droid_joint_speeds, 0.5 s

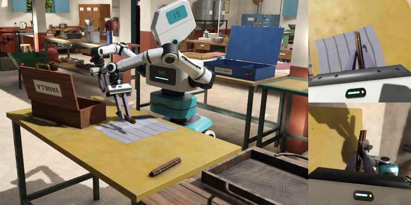R joints 39 113 -29 124 118 -100 -54, 227 -426 880, -20 5 -98, -95 24 21, 24. L joints 123 -6 -125 72 -64 92 139, 502 79 873, 12 49 -87, 97 -22 0, 24. Torso joints 203. Base. Camera 1539 1243 1379, -70 -66 -27, -69 73 2

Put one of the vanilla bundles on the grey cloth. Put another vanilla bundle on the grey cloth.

[-0.04, -0.19, 0.13, 0.51, -0.33, 0.38, 0.48, 0.85, -0.17, -0.05, -0.09, 0.05, 0.01, -0.11, 0.31, 0.69, 0.001, 0.000, 0.000, 0.000]
